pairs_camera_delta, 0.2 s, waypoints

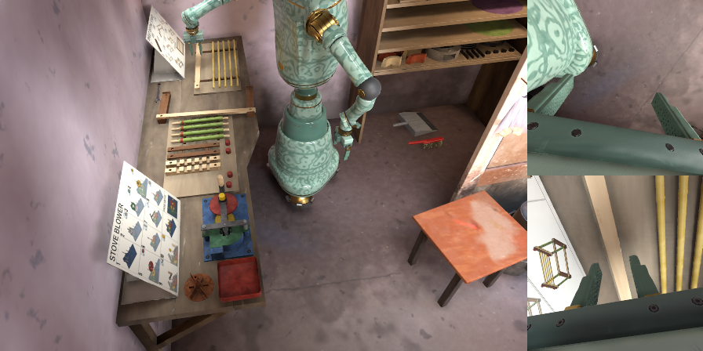R -386 -709 2208, 4 69 73, 99 -9 4, 40. L 397 -132 1991, -3 67 74, 31 71 -63, 110. Base. Camera 2020, -4 -68 -73

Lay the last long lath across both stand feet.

R: position x=-1 y=+9 z=+9 rotation rx=+0.5 ry=+0.0 rz=-0.1 grip=+6 | L: position x=+0 y=+0 z=+0 | base forward=+0 left=+0 turn_left=+0.0
